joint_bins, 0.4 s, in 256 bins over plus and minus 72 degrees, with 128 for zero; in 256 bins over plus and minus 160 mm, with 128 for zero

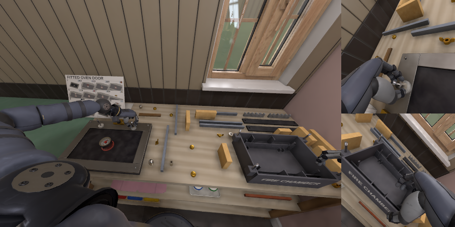R joints 53 81 -49 101 97 -61 -20, 508 -401 185, 0 0 -100, 82 57 0, 63, tips 15 8 124, 23 86 126, 6 86 125, -10 40 66, -21 39 60. L joints 51 91 -74 100 103 -33 -26, 459 467 60, 0 0 -100, -91 42 0, 13, tips 15 -30 125, 24 -59 125, 6 -56 126, -10 -43 56, -22 -42 51. Torso joints 661. Base. Head 26 42. Camera 125 37 599, 67 33 -67, 44 -90 0

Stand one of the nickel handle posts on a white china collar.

128 128 128 128 128 128 128 168 128 128 128 128 128 128 128 128 128 128 128 128 128 128 128 128 128 128 128 128 128 128 86 128 136 128 128 119 128 128 116 128 128 130 130 128 129 130 128 128 128 128 128 128
